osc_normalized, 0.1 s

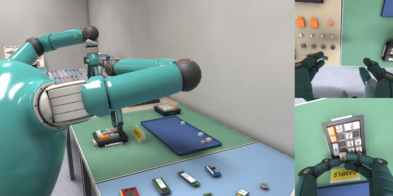R 366 -90 49, 0 -1 -100, 53 85 -1, 7, tips 0 -15 130, 12 12 131, -12 8 129. L 473 186 172, 1 0 -100, -41 -91 0, 97, tips 0 58 145, 12 -57 146, -12 -57 147. Base. Camera -238 -799 417, 71 65 -26, 67 -74 -3

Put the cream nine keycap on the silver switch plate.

[-0.002, 0.000, 0.002, 0.000, 0.000, 0.000, 1.00, 0.000, 0.000, 0.000, 0.000, 0.000, 0.000, 0.000, 0.000, 0.000, 0.000, 0.000, 0.000, 0.000, 0.000, 0.000, -0.55, 0.000, 0.000, 0.000, 0.000, 0.000, 0.000, 0.000, 0.000, 0.000, 0.000, 0.000, 0.000]
